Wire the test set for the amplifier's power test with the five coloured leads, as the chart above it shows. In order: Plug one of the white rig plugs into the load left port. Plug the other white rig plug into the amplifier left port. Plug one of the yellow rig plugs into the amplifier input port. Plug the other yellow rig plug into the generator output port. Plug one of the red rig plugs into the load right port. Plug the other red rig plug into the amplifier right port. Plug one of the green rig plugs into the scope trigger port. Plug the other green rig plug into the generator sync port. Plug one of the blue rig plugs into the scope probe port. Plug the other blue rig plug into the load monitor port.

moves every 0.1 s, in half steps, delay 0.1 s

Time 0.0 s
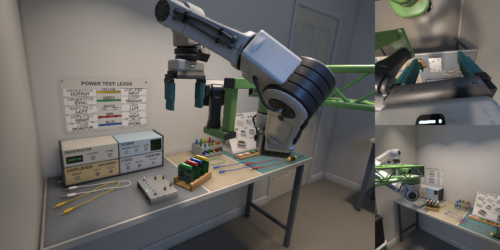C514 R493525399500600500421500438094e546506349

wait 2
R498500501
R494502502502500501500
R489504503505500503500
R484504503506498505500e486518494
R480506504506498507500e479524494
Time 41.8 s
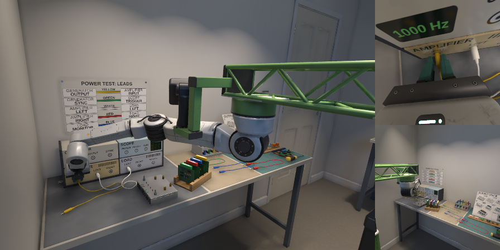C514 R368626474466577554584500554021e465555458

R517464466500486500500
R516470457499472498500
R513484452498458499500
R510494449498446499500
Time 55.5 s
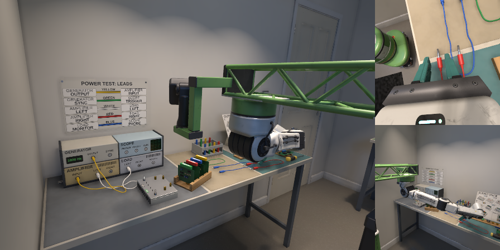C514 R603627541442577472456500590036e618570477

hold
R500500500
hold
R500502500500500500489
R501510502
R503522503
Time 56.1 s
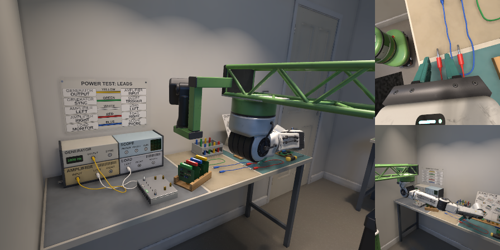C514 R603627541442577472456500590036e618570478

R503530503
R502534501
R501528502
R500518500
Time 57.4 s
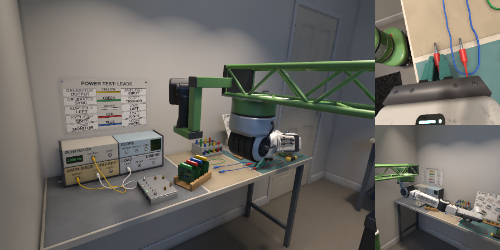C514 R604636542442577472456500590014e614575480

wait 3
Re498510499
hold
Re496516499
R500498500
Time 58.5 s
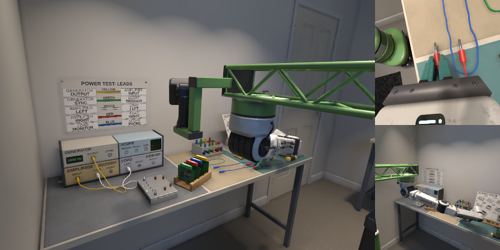C514 R604633542442577472456500590013e614576480

R491394505501522502500
R487380506499530502500
R485372507499536502500
R485370507501538502500
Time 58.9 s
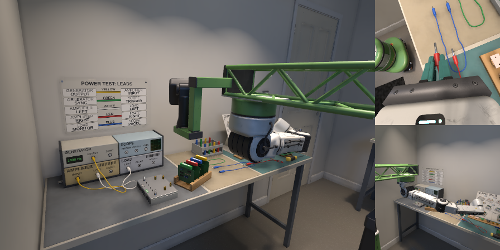C514 R602612543439577481471500596013e622568472

R483370507501536502500
R483370507499536502500
R486372508499538502500
R486372508501538502500
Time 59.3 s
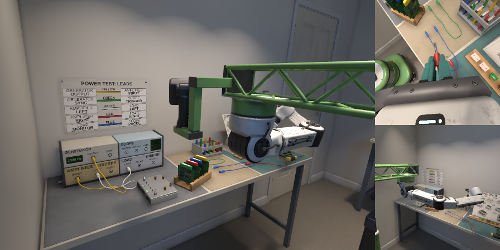C514 R598585544435576498498500600013e629558464

R484372509501534504500
R481372512502530506500
R478374517503526510500
R475374520503522511500
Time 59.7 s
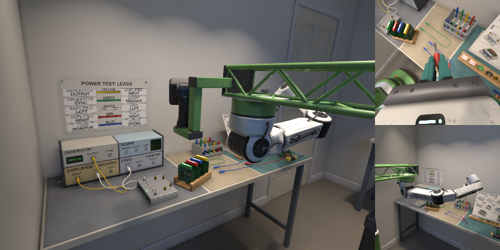C514 R595557546435575515523500597013e630545461

R475374522504518513500
R475374522506518513500
R475374522506518513500
R473374523506518513500
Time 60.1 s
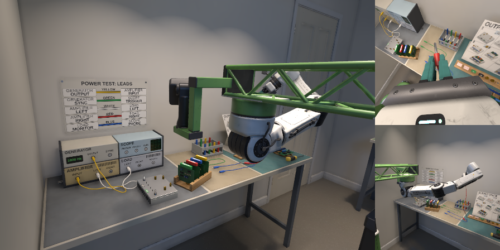C514 R590530551432568527537500593013e626533464

R473374523506518513500
R473374521508518512500
R473374521507518510500
R473376521507518510500
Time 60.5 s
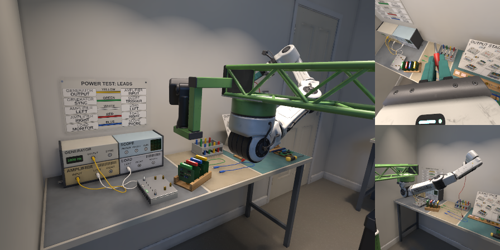C514 R584503555431560539549500587013e618520468

R463388517507518510500
R455406511507514508500
R466440506
hold
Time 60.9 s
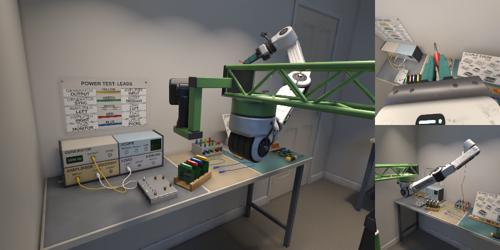C514 R576479559432553550559500581013e607507472

R500498500501502502500
hold
R500500500
hold
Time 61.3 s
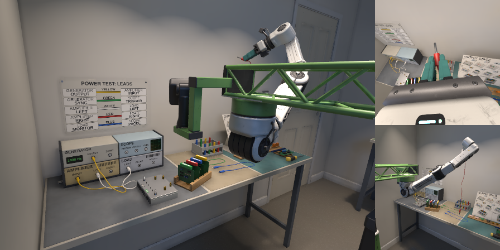C514 R575477559432552552561500580013e606506472

hold
hold
hold
R500500500
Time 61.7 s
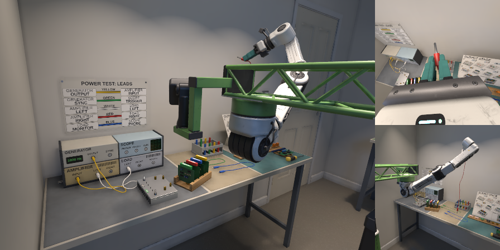C514 R575477559432552551560500580013e606506472

hold
hold
R452490493499498498500
R404480487499498496500e490490501
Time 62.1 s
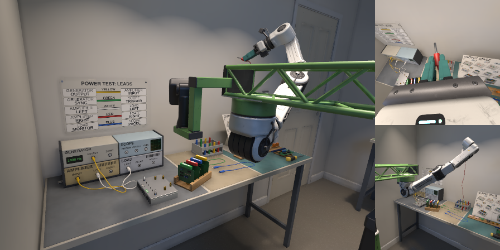C514 R575477559432552551560500580013e606506472

R377482479496498495500e484490509
R376488477497498497500e480498518
R374492477497496497500e471502530
R372492476496496495500e458502535
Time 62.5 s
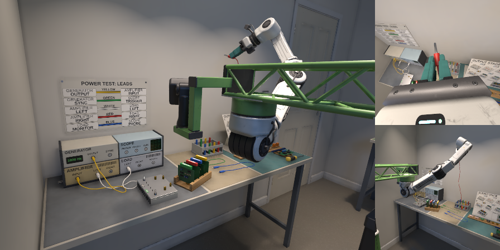C514 R551474555433555549559500581013e603504474

R374494475496496495500e448498541
R374494475497496497500e438498544
R374492477497496497500e431492542
R372494478496496495500e422490538
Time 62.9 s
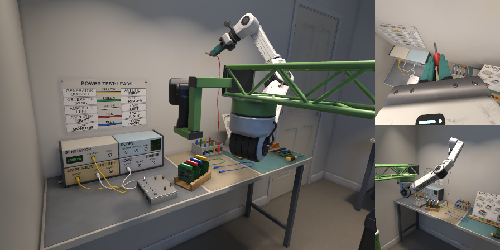C514 R524473550433559546557500582013e592504482

R374494475498496494500e412492539
R374496477499496496500e403498539
R378500476497496497500e405498531
R384510474497496497500e415502523
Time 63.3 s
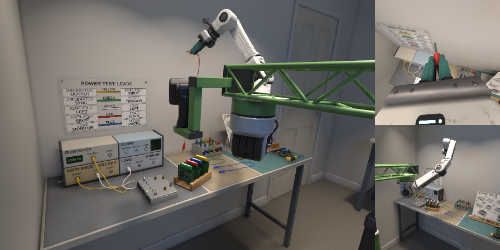C514 R497472545434562543554500584013e573503490

R401534469500496500500e452524527
R421562465503496503500
R439588462504494507500
R449604457504494507500
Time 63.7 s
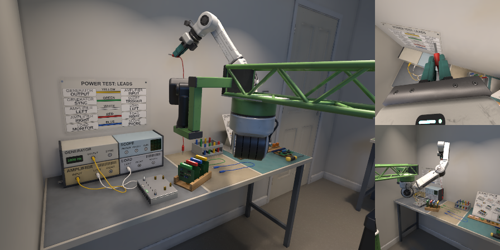C514 R475479538433562541552500585013e562507496

R454612457503494510500
R456612457503494510500
R456612457502496506500
R458614458501500502500
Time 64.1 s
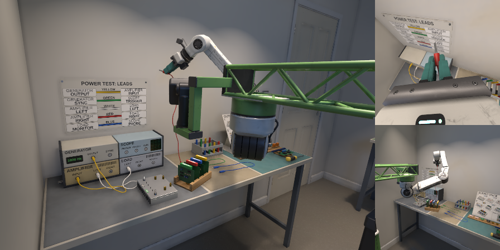C514 R463505528427556540549500587013e569527504

R463616461499506496500
R470620461495514489500
R474620462489518484500
R475622464487520483500
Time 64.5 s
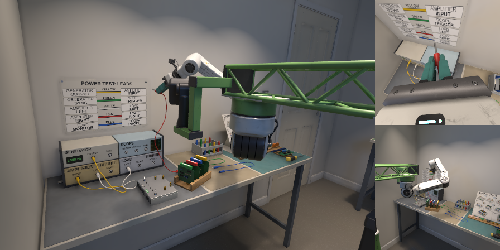C514 R457527521431558543553500585013e569532505

R475622466487522483500
R477622465487522483500
R478620467487522485500
R480622468488520489500
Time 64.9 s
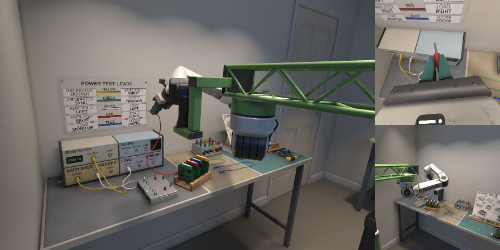C514 R451553513446570547566500576013e560533507

R483624472493518492500
R487624477496516495500
R485626479498514499500
R488626481498512501500
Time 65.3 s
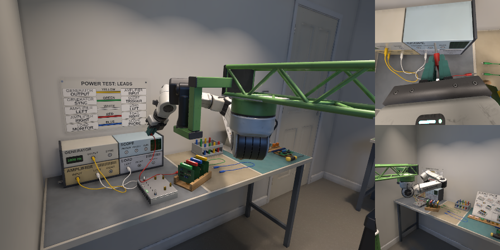C514 R447580507457576550575499566013e549541509

R488624481500512500500
R488624481499512498500
R487620485499512498500
R485608492498510501500
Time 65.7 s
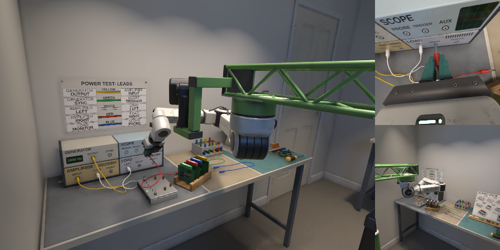C514 R445607503462576553581500558013e541555510

R481582506498508501500
R480554518
R484528522500502500500
R487514520
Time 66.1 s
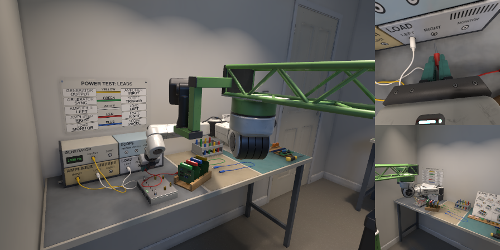C514 R441626504466577554584500554013e535567508

R492504515
R494498508
R497496503
hold
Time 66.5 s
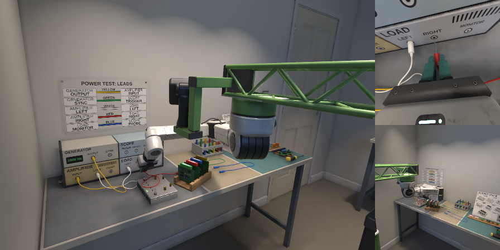C514 R439628507466577554585500553013e534568508

hold
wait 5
R497498505
R493498512
R490498516
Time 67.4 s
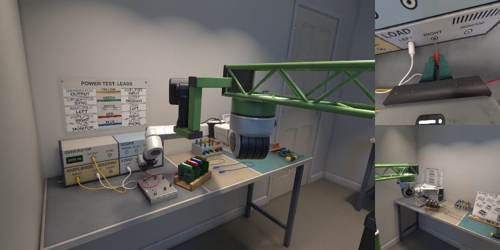C514 R438627508466577554585500553013e534568508

R490498516
R487498520
R486500523
R485500525
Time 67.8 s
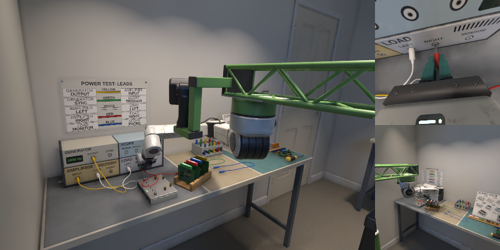C514 R436627512466577554585500553013e533568508

R483498528
R484498530
R484496536
R486496531
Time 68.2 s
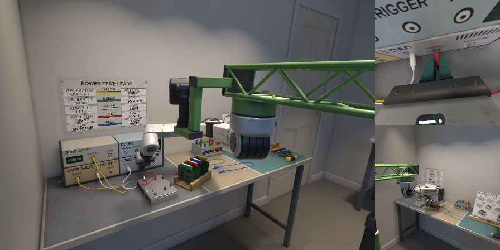C514 R433627516467578553584500554014e532568507

hold
R493496519
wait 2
R497496509
R499498502505502503510
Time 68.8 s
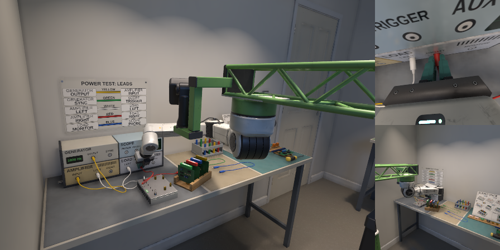C514 R433627517467578552584500554014e531568507

R501498502
R501498502505500503500
hold
hold
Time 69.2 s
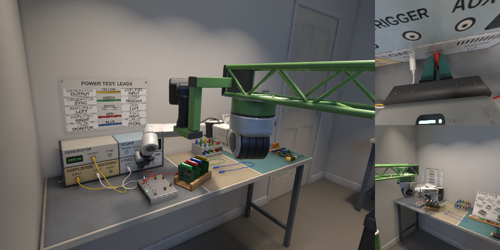C514 R433628517466577554584500553014e532568508

hold
hold
hold
R504490493500500500512
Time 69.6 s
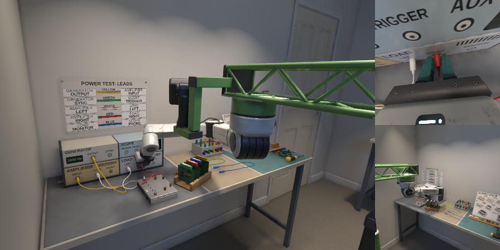C514 R433627517466576555585500553024e532568507

R511480486500502500500
R521468479500506500500
R531464478500514500500
R546472486500530500500
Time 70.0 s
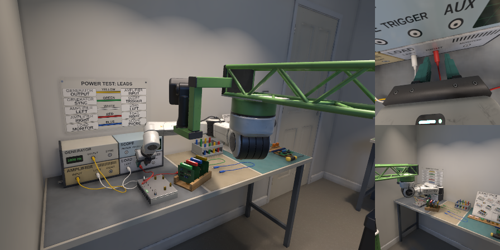C514 R436622514467576556586500551036e533566508

R560484499500544500500e498492501
R569494507500556500500e494496500
R574498511499562498500e487486500
R576502511499564498500e484462501
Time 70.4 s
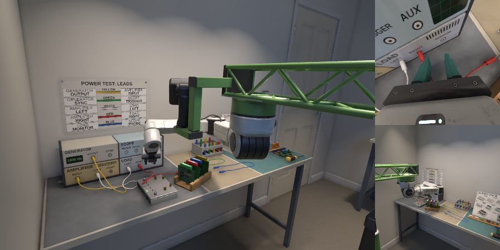C514 R451620514491577564599500513036e532563508

R578502510500566500500e484444501
R576500511500566500500e483442499
R576500511499566498500e484444496
R576502511499566498500e488446495
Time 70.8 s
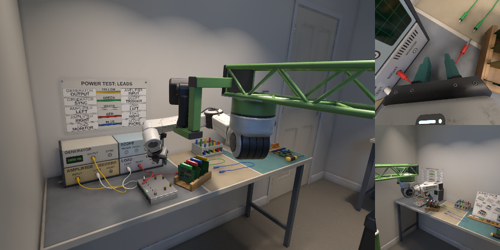C514 R465620516518577562596500472036e530554508

R576502509500564500500e494450495
R573502507500562500500e501450496
R567506507500558500500e498456494
R552514505500544500500e499474496
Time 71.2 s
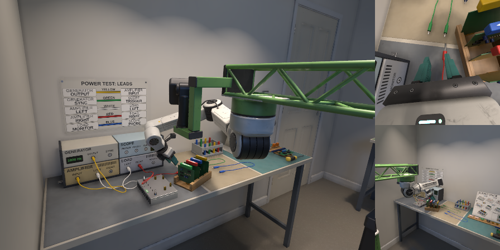C514 R481621518544576547573501432036e529543507

R534522502500530500500e500500500
R517524501e501512502
R504520501498504501500
R500514500
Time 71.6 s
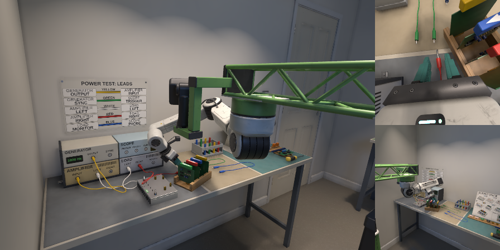C514 R487625519552576539559501419036e529541507

R500510500
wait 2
R500500500
hold
R500502500500500500489
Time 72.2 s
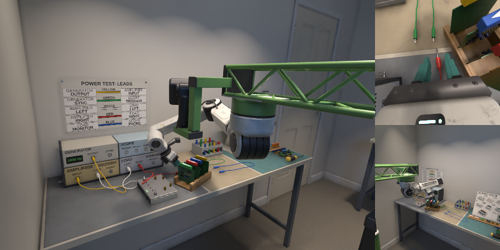C514 R487627519552577538559500419036e529543507

R499510498
R498520499
R498530499500498500500
R498534499
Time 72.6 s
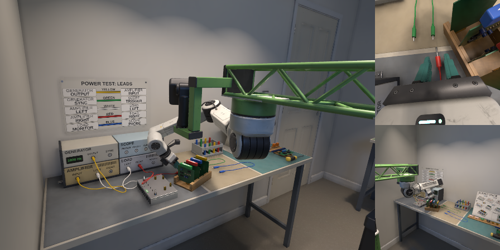C514 R487630519552577538559500419029e528544507

R498528501
R500518500
R500508500
R500502500
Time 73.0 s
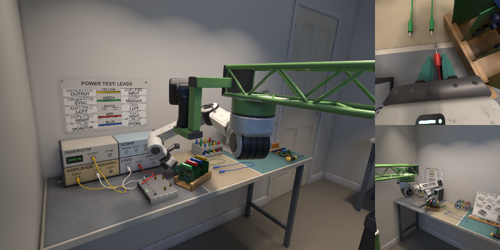C514 R487635519551577539560500420025e527548507

hold
R502500499500500500475
hold
R500498500
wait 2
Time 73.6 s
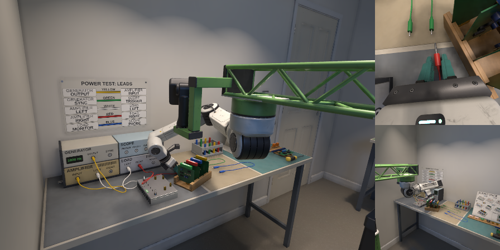C514 R487636519551577539560500420018e527549507

hold
hold
hold
R500488500
R497474497500498500500
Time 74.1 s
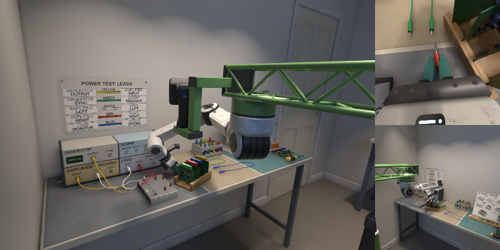C514 R487635519551577538560500420014e527548507

R483456491500490500500
R463446482499478498500
R434442470500464500500
R412446457500450500500
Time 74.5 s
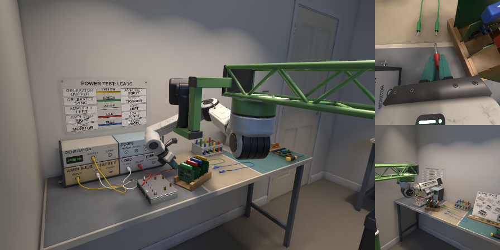C514 R481626516547577544569500427014e526543506

R398450451500442500500
R393458449500440500500
R388474446500440500500
R387492444500438500500
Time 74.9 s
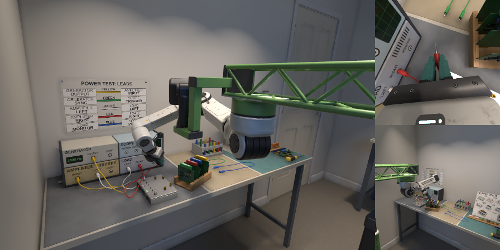C514 R459616505525577559592500462014e514535501

R385508445500436500500
R385518443501436502500
R384526441501436502500
R387528442498436501500
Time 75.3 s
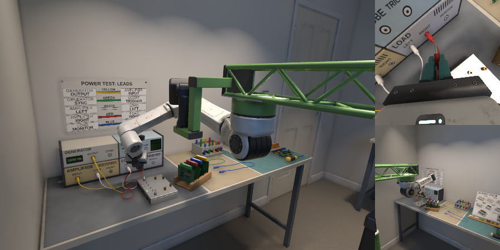C514 R435618493495576564600499508014e501535495

R393530449498440501500
R401528461499448502500
R420526484501462502500
R444522508500476500500
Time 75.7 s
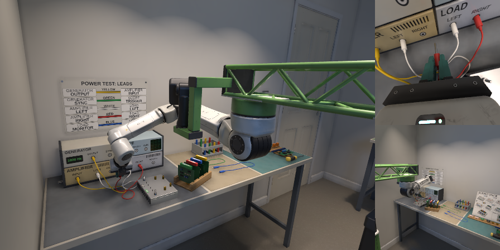C514 R413624483470577557588500547014e492540490

R468516518e495510497
R483510520
R492504515
R497502511
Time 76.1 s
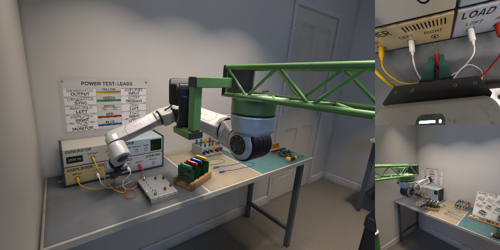C514 R406627486467577554585499553014e490543488

hold
R499498502
hold
hold
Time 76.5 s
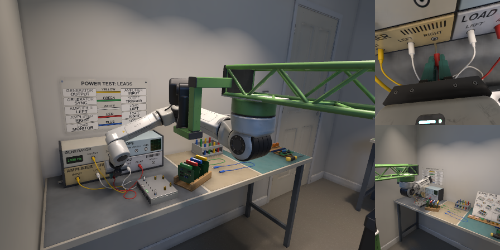C514 R405627487467577554585499553014e490543489

R497500505
R495498510
R494498514
R490498516
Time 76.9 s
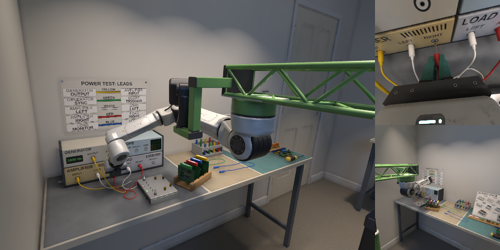C514 R405627489467577554585499553014e490544489

R487500520
R486500523
R487498525501498502500
R485498527
